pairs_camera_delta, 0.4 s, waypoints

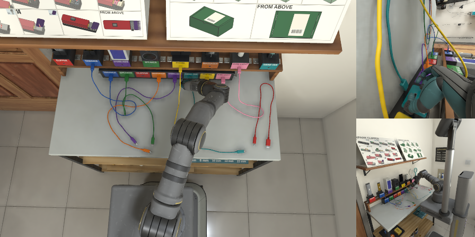R 54 -164 1217, 1 -45 89, -100 2 2, 17, tips 14 18 91, 14 60 92, 5 37 62. Base. Camera 1145, 0 -29 -96

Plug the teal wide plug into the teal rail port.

position x=+0 y=+12 z=+22 rotation rx=+1.2 ry=-6.3 rz=-14.4 grip=+1 thumb thumb_x=+0 thumb_y=+0 thumb_z=+0 index index_x=+0 index_y=+0 index_z=+0 middle middle_x=+0 middle_y=+0 middle_z=+0 | base forward=+0 left=+0 turn_left=+0.0
